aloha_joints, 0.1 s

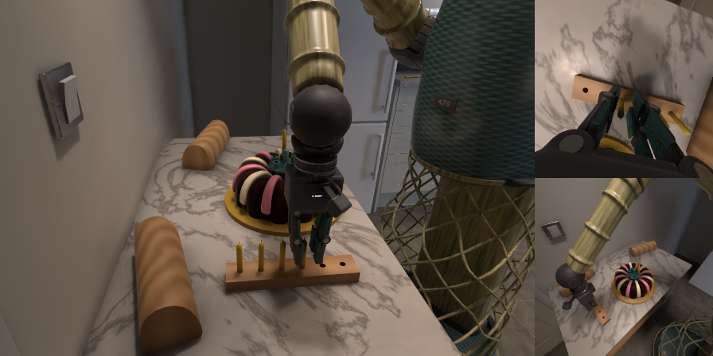R joints 124 -3 42 93 -46 -48 -4, 713 149 84, 1 -1 -100, 92 -39 1, 22. Torso joints 663. Base. Camera 1012 528 462, -45 -77 -46, -87 49 2
[2.163, -0.055, 0.726, 1.623, -0.805, -0.842, -0.072, 0.20, 0.663, 0.000, 0.000, 0.000]

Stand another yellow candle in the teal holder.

[2.163, -0.055, 0.724, 1.626, -0.808, -0.834, -0.070, 0.08, 0.663, 0.000, 0.000, 0.000]
